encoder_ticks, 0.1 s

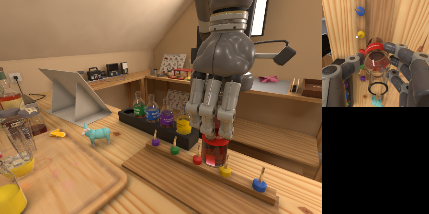R joints 28 30 37 96 -40 70 17, 622 -8 212, 1 0 -100, 93 -37 1, 50, tips 0 -34 178, 30 24 177, 0 39 179, -30 21 176. Torso joints 877. Base. Camera 947 -42 373, -89 -25 -37, -26 97 -3
2372,2393,2463,3140,1597,2848,2240,50,0,-34,178,30,24,177,0,39,179,-30,21,176,877,0,0,2048

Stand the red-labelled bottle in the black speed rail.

2440,2331,2471,3195,1632,2850,2180,35,0,-19,174,30,19,175,0,25,175,-30,14,174,877,0,0,2048
